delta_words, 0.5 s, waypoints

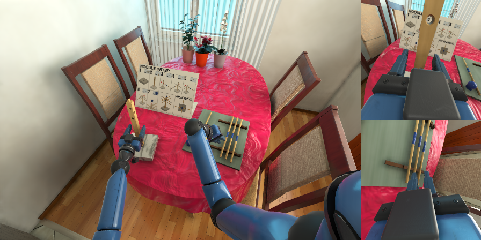R 199 647 518, 65 70 29, 72 -69 5, 18. L -218 616 564, 12 0 99, 99 0 -12, 62. Base. Head -14 45. Camera 782, 0 70 71, 100 0 0

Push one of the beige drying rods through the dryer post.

R right 81 down 41 away 16 tipaway 8 cw 17 tipleft 29 L left 1 tipaway 0 close 43 B500500500
